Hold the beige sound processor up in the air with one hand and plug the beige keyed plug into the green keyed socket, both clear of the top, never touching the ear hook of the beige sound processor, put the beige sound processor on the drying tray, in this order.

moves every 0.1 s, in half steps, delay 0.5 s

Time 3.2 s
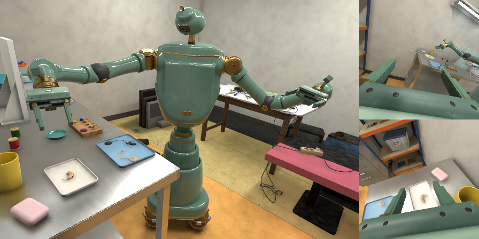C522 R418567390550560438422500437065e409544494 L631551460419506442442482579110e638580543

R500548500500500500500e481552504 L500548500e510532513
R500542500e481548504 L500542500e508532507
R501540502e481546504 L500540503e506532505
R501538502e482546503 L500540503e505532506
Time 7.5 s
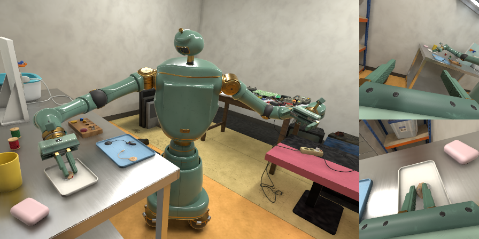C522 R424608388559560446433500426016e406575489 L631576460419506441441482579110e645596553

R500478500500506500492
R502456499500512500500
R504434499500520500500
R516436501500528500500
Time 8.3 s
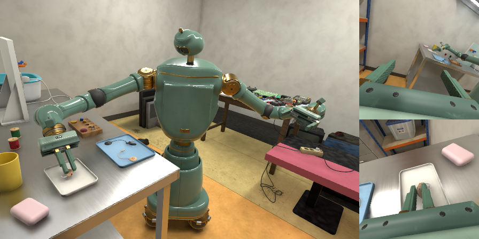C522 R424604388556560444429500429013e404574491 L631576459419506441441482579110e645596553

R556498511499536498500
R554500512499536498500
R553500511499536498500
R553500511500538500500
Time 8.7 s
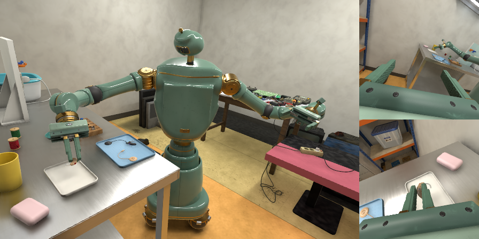C522 R430595388541561432415500448013e398573497 L631576460419506441441482579110e645596553

R554498512500538500500
R554496512499536498500e529458459
R548498511500530497500e523408458
R541498512500528497500e531386457
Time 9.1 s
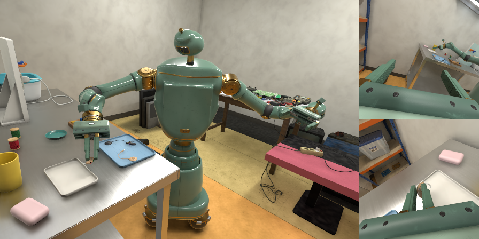C522 R443595391520560423403500475013e398574497 L631576460419506441441482579110e645596553

R542500513502530499500e549392456
R546500515502536499500e571410452
R549498516502538499504e584434452
R553500518502538499500e592450456
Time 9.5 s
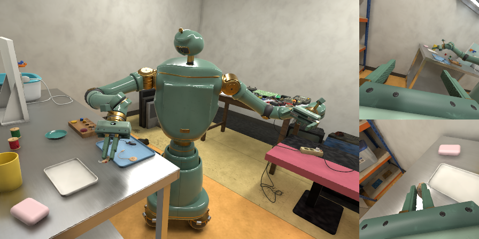C522 R454595393502560420400500498013e403571491 L631576459419506441441482579110e645596553

R554502519502536499500e603452461
R557502520502536499500e611454468
R557502520503536500500e612462477
R555502521503536500500e612472484
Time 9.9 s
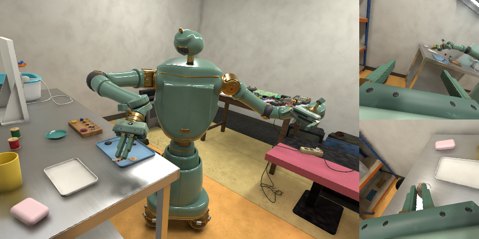C522 R463595396484560422402501521013e413550481 L631576459419506441441482579110e645596553

R546514518500530500500e596492489
R532530513500522500500
R518538507500512500500
R507534502
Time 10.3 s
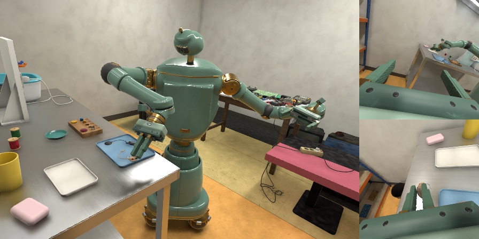C522 R475596400460560431413501550013e440537472 L631576460419506441441482579110e645596553

R501520502
R498508501
hold
hold
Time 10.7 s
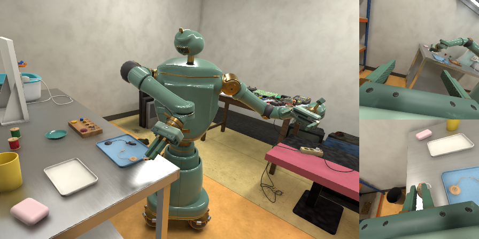C522 R484599403447560440425500566013e454537470 L631576460419506441441482579110e645596553

R501504502
R501508502
R500512500
R498512501
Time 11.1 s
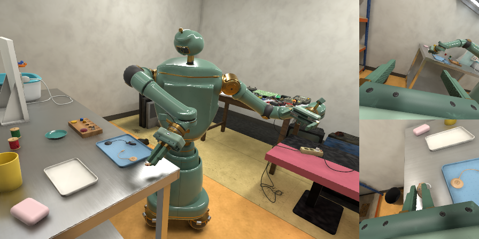C522 R484604403446560440426500567013e456540469 L631576460419506441441482579110e645596553

R498512501
R500512500
R500512500
R498510501
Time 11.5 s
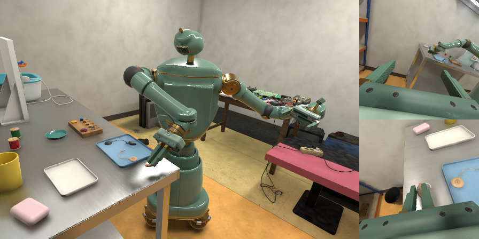C522 R484605403447560441426500567013e456541469 L631576460419506441441482579110e645596553

R498504501
hold
hold
hold
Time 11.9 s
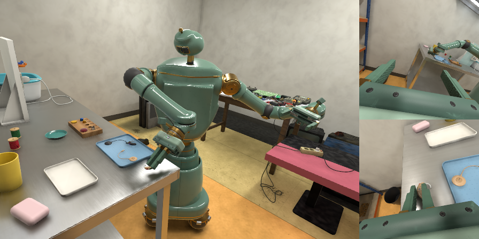C522 R484608403447560440426500567013e456543469 L631576460419506441441482579110e645596553

hold
R500498503
hold
R500498500500502500500
R500498500
hold
R498498501500500500510
R498498501500500500508
hold
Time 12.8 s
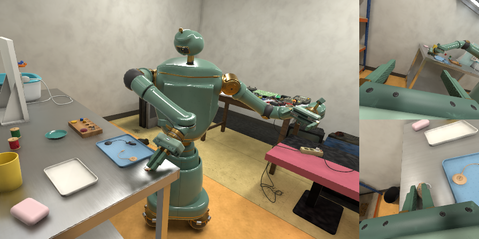C522 R484609403447560440425500567013e456544468 L631576460419506441441482579110e645596553

hold
hold
hold
hold
hold
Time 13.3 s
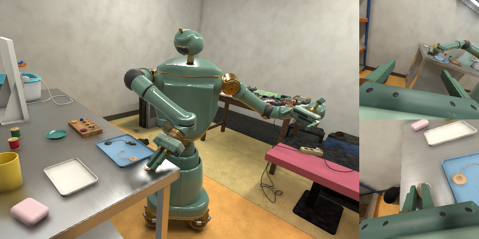C522 R484609403446560441426500567013e456544468 L631576460419506441441482579110e645596553

R501482502 L481502492504500502460
R501462502500496500500 L461504481510498503460
R499446506499484498500 L448506477511496502460
R497440510499472498500 L444508475512496503485
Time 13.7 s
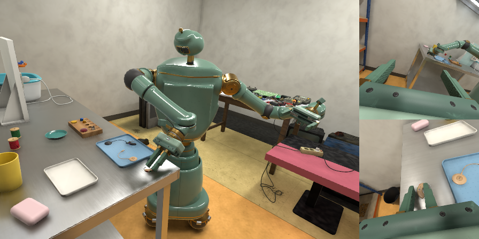C522 R484609403446560441426500567021e456544468 L631576460419506441441482579110e645596553

R494448509502464499500 L440508472515496504500
R493464508503462498500 L436510470515496504500
R490482507505462496500 L434510472514496502500
R486496508508462497500 L433510473516496501500
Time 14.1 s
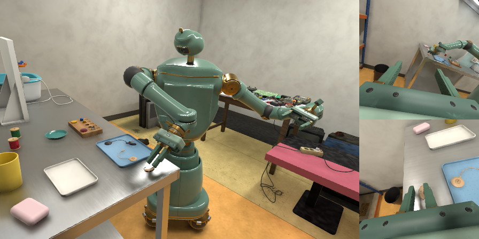C522 R485604403448560440424500565021e456541469 L626576457420508441441477577070e645597552

R483502508509462498500 L433510473514496499500
R485504506508462497524 L432508476513496500500
R484504509508464497500 L433508477512496499500e504494472
R484504509509462498500 L432510478513498498500e506490468
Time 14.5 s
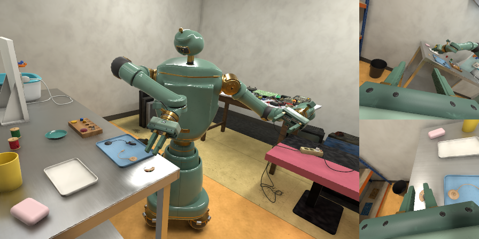C522 R483594405469562428408501540021e438533474 L611579450421513440440467573065e644598549

R484502509507462500500 L431510477513498498500
R483502510504462499500 L432510478512498496500
R483502510504462499500 L431510481511496494500
R483502510506462501500e457504532 L431510481511496494500
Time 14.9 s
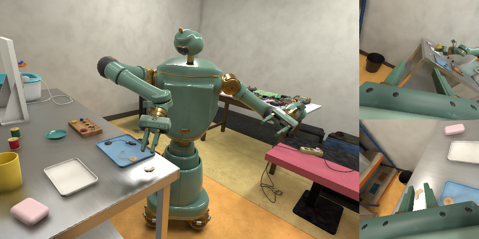C522 R480595407488567426401501516039e426534477 L598581445422519440438460568065e645597546

R483502510506462501500 L431510481511496494500e493494448
R484500512504462499500 L432508483511496494500e486504441
R482504513503460500500 L431510484511496492500e481508437
R481500512501460502500 L429510485510496490500
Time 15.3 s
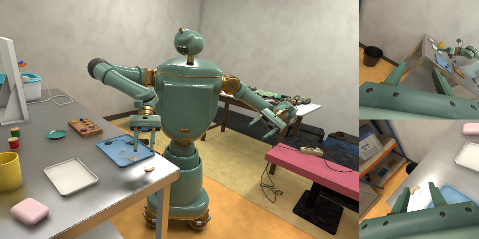C522 R477595409509570429401501488045e413538484 L583583440423526441436456563065e646594538

R482500513501462502500 L429510488510494490500
R482502513501462502500 L430510490510494490500
R482502513500460500500 L430510487510494490500
R481502514500460500500 L430510487509494488500
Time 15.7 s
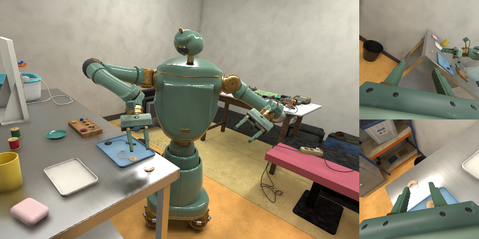C522 R474596411528573437408502461045e404539491 L567585436426534442433454558065e645592527

R482502516500460500500 L432510488506494488500
R482502516499460498500 L431510491505492486500
R482500516498460497500 L431510491505490486500
R481502514498462497500 L430508490504490485500
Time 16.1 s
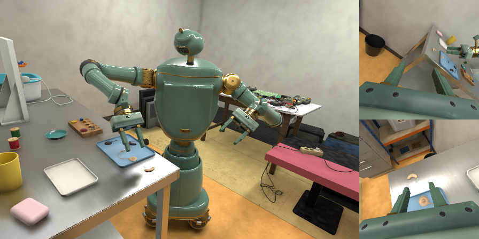C522 R470596414544573448423501436045e398541496 L552587434431544442428455552065e638594513

R482502516499462498500 L432510488504490485500
R482500516498460497500 L432510488504490485500e440468440
R482500516496460495500 L432508488501488484500e457418432
R480500517498460494500 L432508486498486484500e464374427
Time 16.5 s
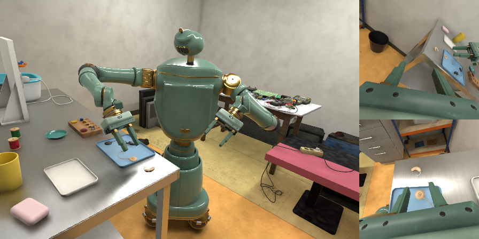C522 R466597417560572465448502415045e395548499 L535590431440554441420460545065e624595495

R480500517499462496500 L436510480496486485500e452362436
R481500514498462494500 L438510476495486484500e429374448
R479500515498462494500 L439508475494484485500e410394460
R479502518500462493500 L440508472491484484500e401416471
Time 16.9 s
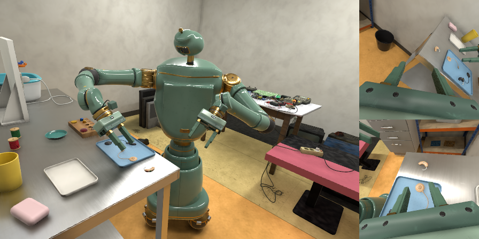C522 R462597420569570480471502404045e395551498 L522592429450561438414468539065e614591485

R480500517501462492500 L442508468489484486500e397438482
R480500517501460492500 L445508466488484487500e397452492
R479500518501460492500 L449508465487486490500e403466500
R479500518503462490500 L453506467487488490500e408474506
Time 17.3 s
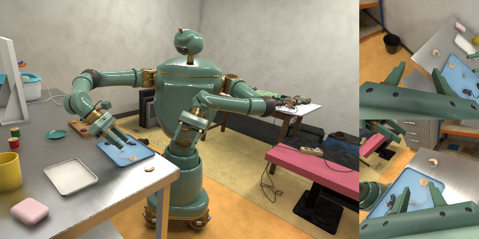C522 R458597423575566500499501400045e398552494 L507595424465563431407480530065e602565472

R482500516502466493500 L459506471488490491500e416482510
R485500514501472494500 L465506476490490493500e428486514
R492498509500484497500 L479502485
hold
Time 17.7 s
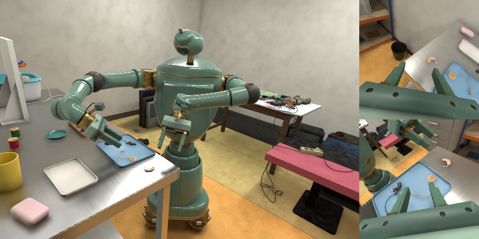C522 R453597426576561522527501404045e404554488 L495597417480559422402493519065e580550468

R501498502501498502500 L500500503500500500500
hold
hold
hold
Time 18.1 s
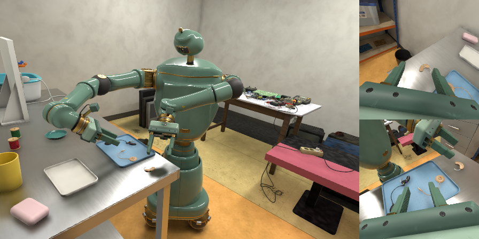C522 R449597429573556539547499412045e415555480 L487598410490553416401500512065e562546470

L501500502
hold
hold
hold
